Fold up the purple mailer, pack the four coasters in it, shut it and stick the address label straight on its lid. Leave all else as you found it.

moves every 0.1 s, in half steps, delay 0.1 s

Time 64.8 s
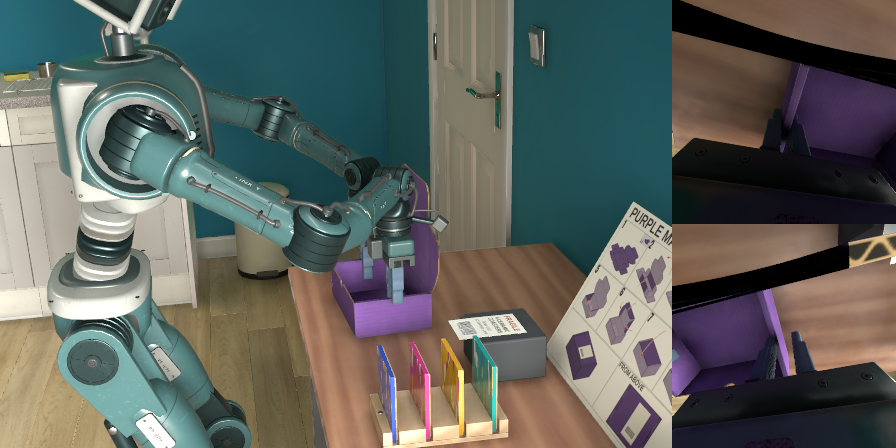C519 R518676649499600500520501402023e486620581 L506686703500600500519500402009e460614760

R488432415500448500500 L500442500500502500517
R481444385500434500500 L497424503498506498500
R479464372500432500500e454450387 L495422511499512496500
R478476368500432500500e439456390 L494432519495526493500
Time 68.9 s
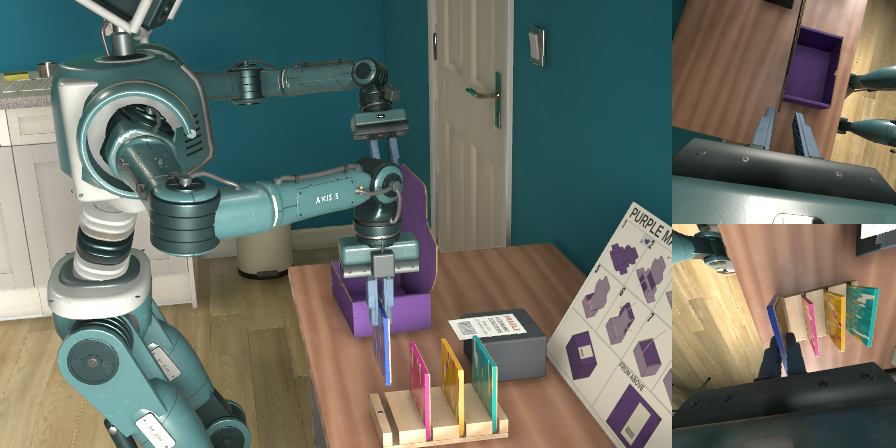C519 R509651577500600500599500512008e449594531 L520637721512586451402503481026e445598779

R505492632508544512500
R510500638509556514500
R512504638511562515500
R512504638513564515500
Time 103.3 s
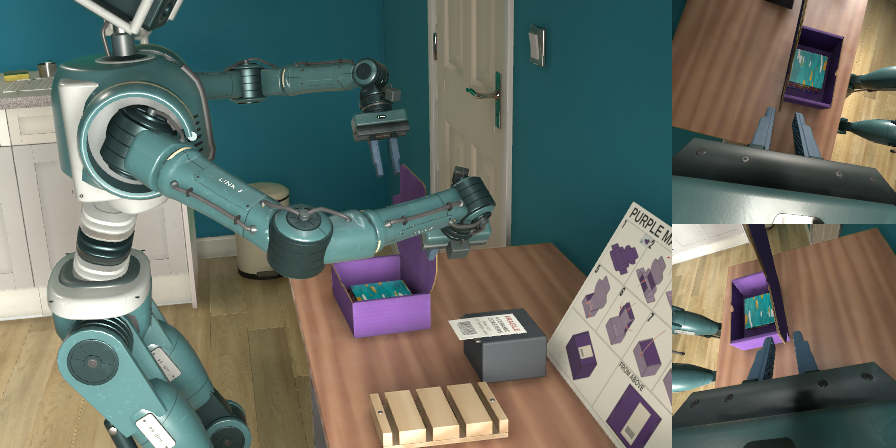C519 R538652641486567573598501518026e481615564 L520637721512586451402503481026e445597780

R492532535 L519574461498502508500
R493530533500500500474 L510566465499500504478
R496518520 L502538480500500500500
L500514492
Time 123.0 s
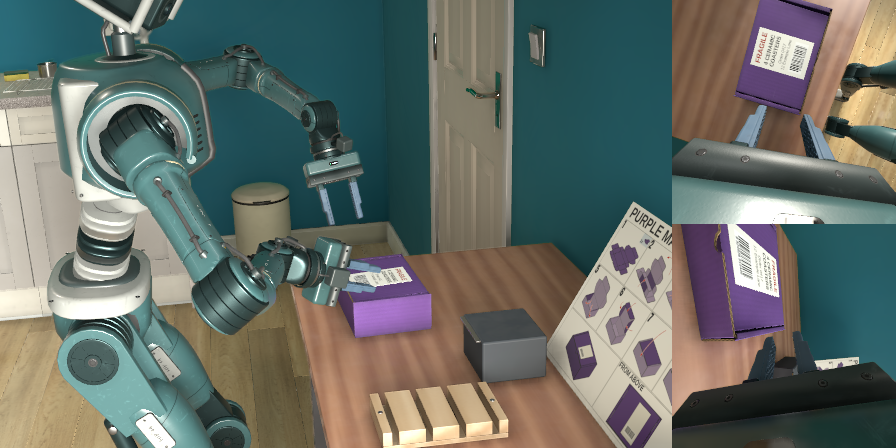C519 R509664645580536548531407519030e457628548 L496654706520591465404512476053e442588782

R476458415503500497500
R483476447
R494492480
hold
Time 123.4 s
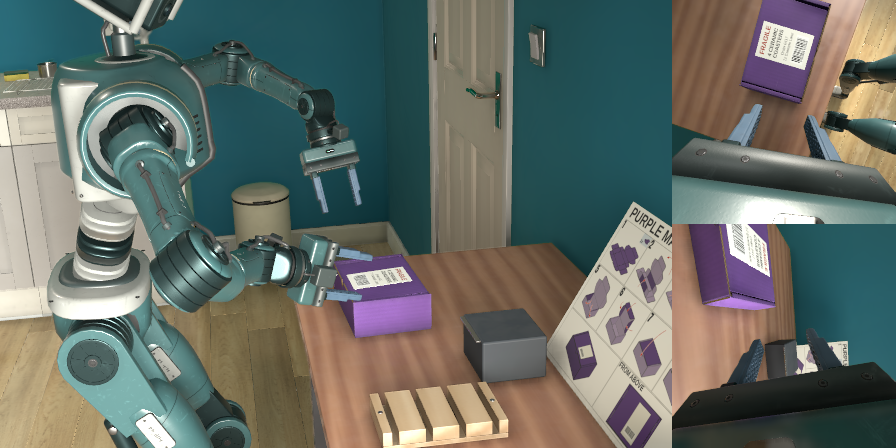C519 R504657631580534549530406518060e447613535 L495651710520591465404512476060e435586786

hold
hold
hold
hold
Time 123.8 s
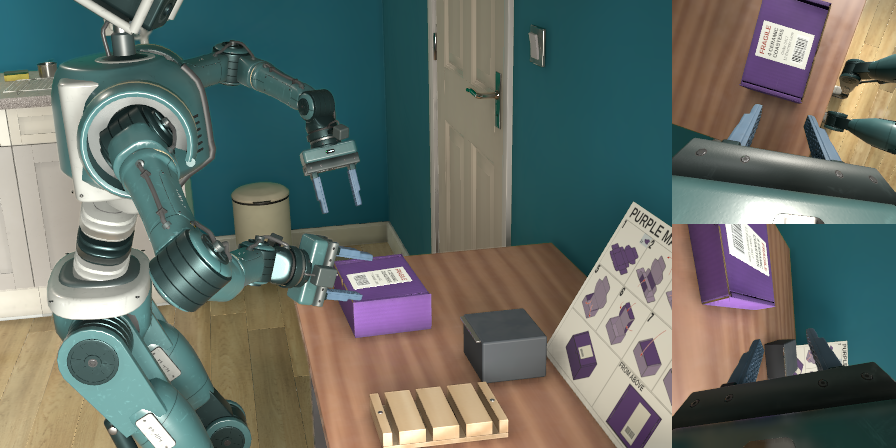C519 R505657631580534549529406518060e447613535 L495651710520591465404512476060e436586786

hold
hold
hold
hold
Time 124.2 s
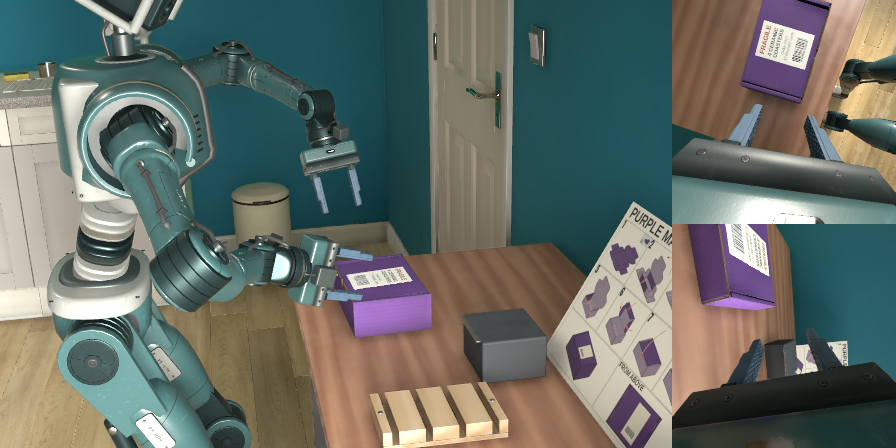C519 R505657631580534549529406518060e447613535 L495651710520591465404512476060e436586786

done
